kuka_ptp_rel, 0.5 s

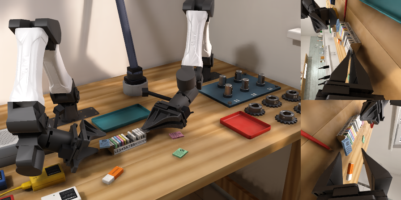R joints -32 29 110 70 32 -30, 327 -309 850, 23 86 -46, 18 43 88, 52. L joints 49 31 125 -41 68 78, 312 -147 832, 26 -88 -40, -9 39 -92, 6. Camera 1063 -596 1347, -76 48 -44, 54 84 -3

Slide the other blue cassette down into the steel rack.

R: PTP_REL {A1 -0.16, A2 1.22, A3 -0.27, A4 1.73, A5 -1.14, A6 -3.33}
L: GRIP(2.7)
